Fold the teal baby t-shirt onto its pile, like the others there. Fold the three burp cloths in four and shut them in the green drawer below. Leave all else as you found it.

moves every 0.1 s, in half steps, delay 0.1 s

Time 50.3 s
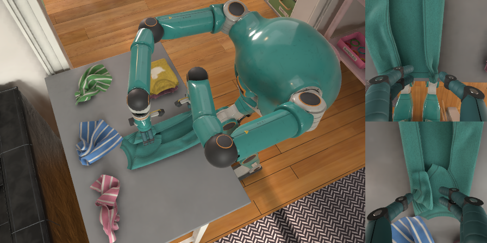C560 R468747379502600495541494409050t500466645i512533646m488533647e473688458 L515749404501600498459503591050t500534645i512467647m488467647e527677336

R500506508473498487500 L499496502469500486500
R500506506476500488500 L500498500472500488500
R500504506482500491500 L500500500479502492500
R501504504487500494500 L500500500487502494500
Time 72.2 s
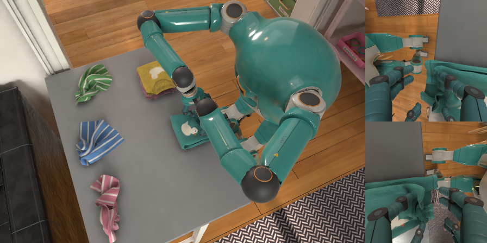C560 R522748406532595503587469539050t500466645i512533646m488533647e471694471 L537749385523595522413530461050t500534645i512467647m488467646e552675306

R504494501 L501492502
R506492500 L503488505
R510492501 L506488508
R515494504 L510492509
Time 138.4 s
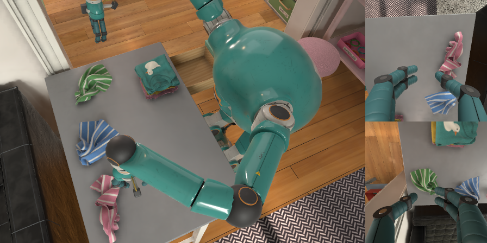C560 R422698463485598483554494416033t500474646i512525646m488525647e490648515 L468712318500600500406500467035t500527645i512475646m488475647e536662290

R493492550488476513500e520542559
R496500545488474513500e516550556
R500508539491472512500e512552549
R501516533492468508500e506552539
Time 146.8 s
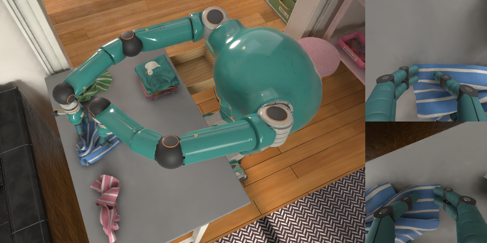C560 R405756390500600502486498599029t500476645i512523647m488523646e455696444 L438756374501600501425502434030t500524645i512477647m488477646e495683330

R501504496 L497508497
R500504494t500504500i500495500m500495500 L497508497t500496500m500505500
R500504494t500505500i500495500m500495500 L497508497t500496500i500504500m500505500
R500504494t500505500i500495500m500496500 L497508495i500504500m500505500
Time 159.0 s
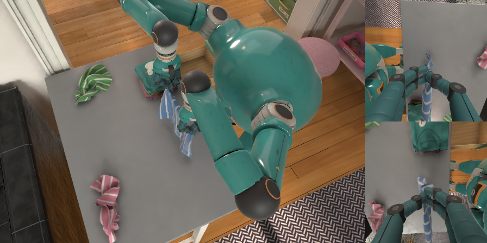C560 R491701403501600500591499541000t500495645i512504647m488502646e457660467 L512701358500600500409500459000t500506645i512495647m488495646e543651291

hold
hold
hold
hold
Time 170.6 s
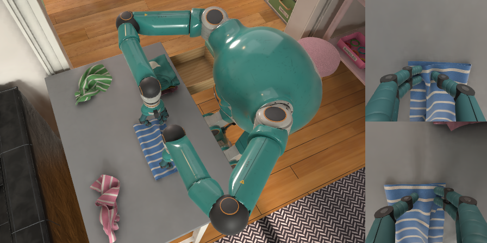C560 R476755397500600500591499541030t500476646i512523646m488523647e452692466 L498756350500600500409500459021t500520645i512482646m488483646e531677288

L508506502t500510500i500489500m500488500
L510504503t500509500i500490500m500489500
L508504502t500508501i500491501m500490501
L504504501i500495501
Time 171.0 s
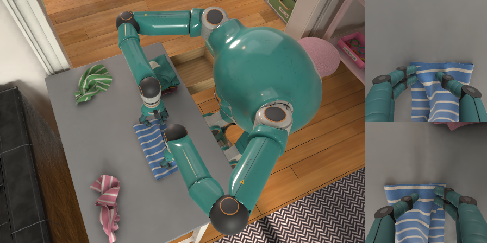C560 R476755397500600500591499541030t500476646i512523646m488523647e452692466 L499756351500600500409500459042t500530645i512471646m488472646e532677288

L502504501t500503501i500499501m500496501
L502504501t500495500i500505500m500503500
Lt500488498i500510499m500509499
Lt500484496i500513497m500512498
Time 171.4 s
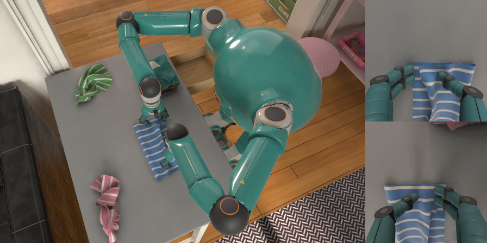C560 R476755397500600500591499541030t500476646i512523646m488523647e452692466 L500756351500600500409500459041t500529645i512470646m488471646e532677288

Lt500489497i500509498
Lt500496500m500506500
Lt500501502i500501501m500502501
Lt500502502m500500501
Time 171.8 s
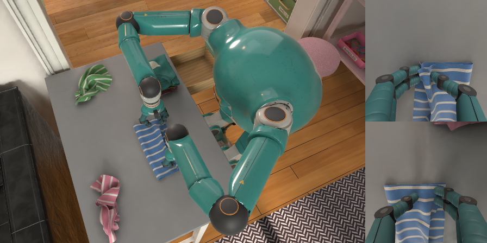C560 R476755397500600500591499541030t500476646i512523646m488523647e452692466 L500756351500600500409500459018t500517643i512480645m488482645e532677288

Lt500502501m500499501
Lt500502501m500499501
R500498500m500501499 L500500500t500503501i500499501
R500496500 L500498500
R500496500 L500496500t500502501m500499501
R500494500m500500501 L500494500m500499501
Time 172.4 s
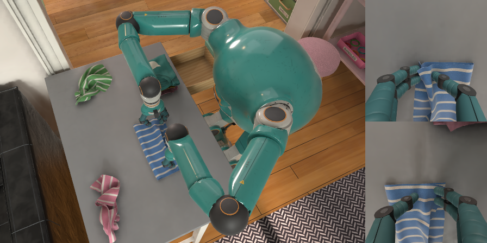C560 R476755397500600501591499541030t500476646i512523646m488524646e452692466 L500756351500600500409500459022t500520645i512479646m488481646e532677288

R500492500 L500492500
R500488500 L500488500
R500482500m500499500 L500482500t500508500i500493500m500492500
R500476500 L500478500t500510500i500492500m500490500
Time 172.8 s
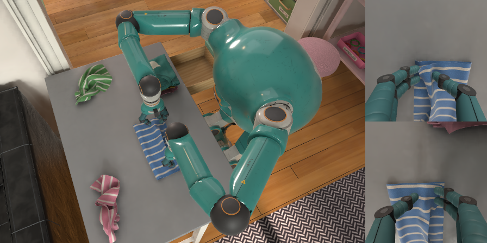C560 R476752397500600500591499541030t500476646i512523646m488523647e452690467 L500753351500600500409500459026t500522645i512478646m488479647e532675287

R498472499 L500472500m500492500e506480502
R498470499 L500470500e505478503
R500472500 L500472500
R500480500 L500480500
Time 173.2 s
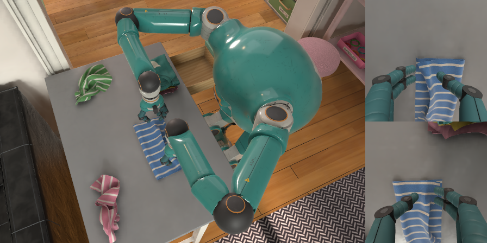C560 R476746397500600500591500541030t500476646i512523646m488523647e452687467 L500747351500600500409500459041t500530645i512471646m488471647e534672288

hold
hold
hold
R501498498500492500500t500495500i500505500m500505500 L501496496t500496500i500504500m500505500
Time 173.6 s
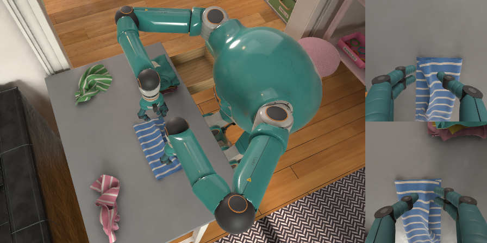C560 R476745397500600500591500541030t500476646i512523646m488523647e452686467 L500746351500600500409500459042t500530645i512471646m488471647e534671288

R502494494500486500500 L500492492
R501490488500478500500 L502486486i500504500m500505500
R500490484500470500500 L503482482i500501500m500502500
R501490482500466500500 L504478478t500491498i500507498m500507498
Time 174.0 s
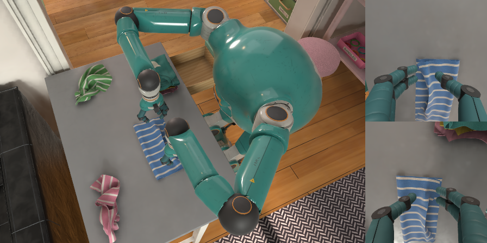C560 R476743395500600500584499555039t500471646i512528646m488528647e452686465 L500743348500600500409500459033t500526645i512475646m488476647e537670286

R503490480500464500500 L504478478t500498500i500502500m500502500
R503492480500462500500 L502476478t500492498i500507499m500507498
R501494480500464500500 L501476480t500503501i500498501m500497501
R501494480500464500500 L501478480i500498501m500497501
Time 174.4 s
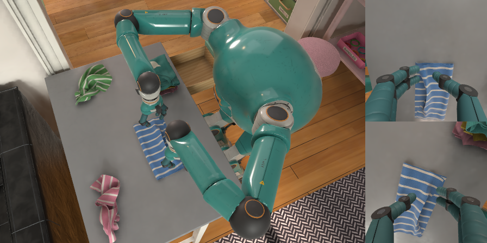C560 R477741390500600501564499577040t500471646i512528646m488528647e452686460 L501737343500600500409500459025t500521644i512479646m488480646e543668284

R501496480500462500500 L500478477
R501498480500464500500e503492480 L500476477
R502498478498464499500e503494482 L499476479
R502498478498464499500 L501478480
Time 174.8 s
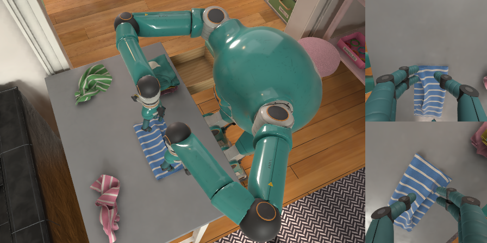C560 R477741386501600500543500590040t500471646i512528646m488528647e453685456 L501733339500600500409500459030t500524645i512478647m488478647e548667283

R502500478500464500500 L501478480
R502500478500462500500 L499476479
R504504478500462500500 L497476479
R502506478500464500500 L497478479
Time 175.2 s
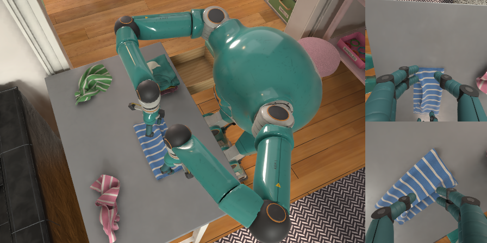C560 R477741381501600500517500599040t500471646i512528646m488528647e453686451 L501728334500600500409500459030t500524645i512478647m488478647e552666282

R502508478502464501500 L497478479
R502510476502464501500 L499476479
R504514476500464500500 L497476481
R504516476499464502500 L495476480
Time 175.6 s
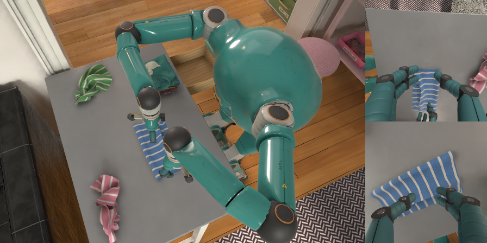C560 R478744375501600501486499599040t500471646i512528646m488528647e454687446 L500722329500600500409500459030t500524645i512478647m488478647e556665281

R502516476499464502500 L495478480
R502514476500466500500 L497480481
R503514480500470500500 L496482482
R502512486500478500500 L497486487
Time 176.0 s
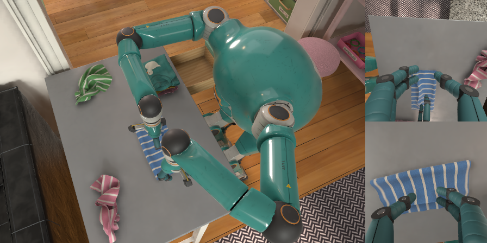C560 R479746371500600501465499594040t500471646i512528646m488528647e456689441 L499719326500600500409500459030t500524645i512478647m488478647e558665281

R500508492500486500500 L498490491
hold
hold
hold
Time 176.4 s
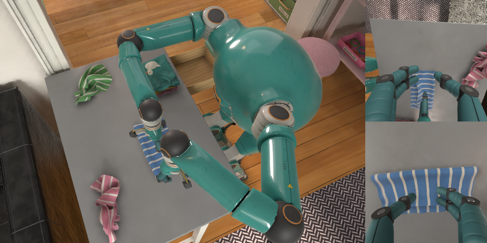C560 R479747370500600501459499591040t500471646i512528646m488528647e456690440 L499717325500600500409500459030t500524645i512478647m488478647e558665281

R504504501
R506508502
R510512503
R512516503
R512520503
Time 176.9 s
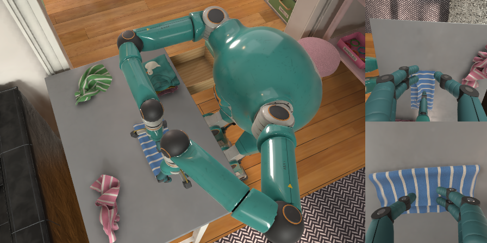C560 R480749370500600501459499591040t500471646i512528646m488528647e456691440 L499717325500600500409500459030t500524645i512478647m488478647e558665281

R508522502
R505522503
R503520503
R500516500
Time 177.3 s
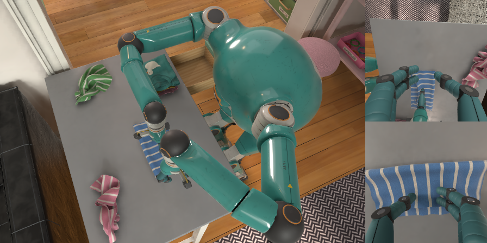C560 R482754371500600501459499591040t500471646i512528646m488528647e456694440 L499717325500600500409500459030t500524645i512478647m488478647e558665281

R500510500
R500504500
hold
Rt500499500
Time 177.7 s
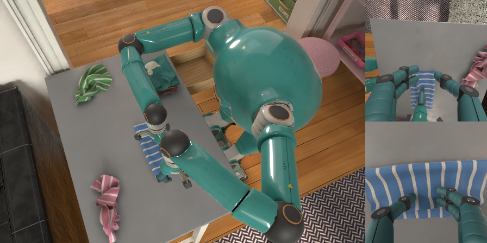C560 R482755371500600501459499591040t500471645i512528646m488528647e456695440 L499717325500600500409500459030t500524645i512478647m488478647e558665281

hold
Rt500504500i500496500m500496500
Rt500505500m500495500
Rt500505500i500495500m500495500
Rt500505500i500496500m500495500
Rt500505500i500496500m500495500
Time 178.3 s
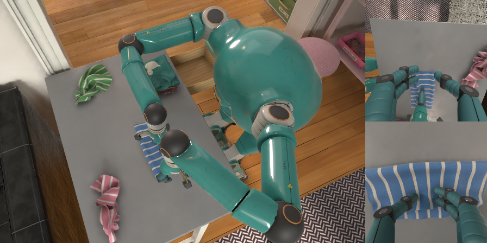C560 R482755371500600501459499591029t500476645i512523646m488523647e456695440 L499717325500600500409500459030t500524645i512478647m488478647e558665281

Rt500505500i500496500m500495500
Rt500505500i500496500m500495500
Rt500505500i500496500m500495500
Rt500505500i500496500m500495500
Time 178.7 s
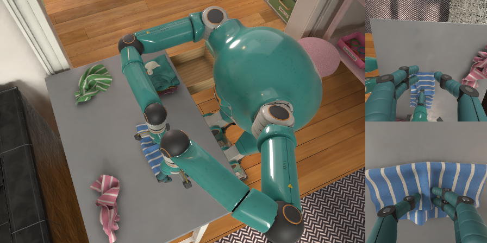C560 R482755371500600501459499591018t500482645i512519646m488518647e456695440 L499717325500600500409500459030t500524645i512478647m488478647e558665281

Rt500505500i500496500m500495500
Rt500505500i500496500m500495500
Rt500505500i500496500m500495500
Rt500505500i500496500m500495500
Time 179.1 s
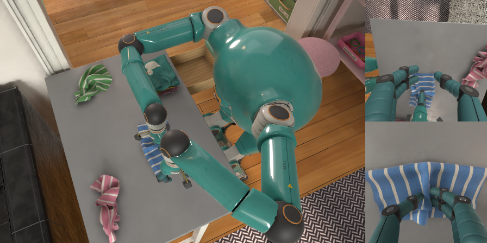C560 R482755371500600501459499591008t500488645i512514646m488512647e456695440 L499717325500600500409500459030t500524645i512478647m488478647e558665281

Rt500505500i500496500m500495500
Rt500505500i500495500m500495500
Rt500506500i500495500m500494500
Rt500501499i500494499m500494499
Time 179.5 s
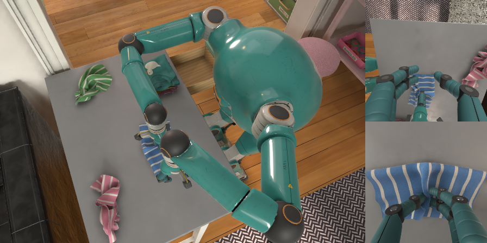C560 R482755371500600501459499591002t500491647i512512647m488509648e456695440 L499717325500600500409500459030t500524645i512478647m488478647e558665281

Ri500493499m500495499
Ri500493499m500498499
Ri500494499
R500504500i500493499m500499499
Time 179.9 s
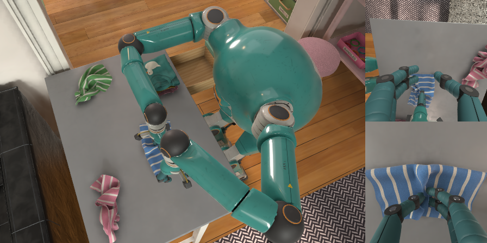C560 R482755371500600501459499591001t500489646i512507647m488508647e456695440 L499717325500600500409500459030t500524645i512478647m488478647e558665281

Rt500502499
Rt500510496i500492497m500492497
Rt500519490i500486492m500484493
Rt500526485i500481489m500479489
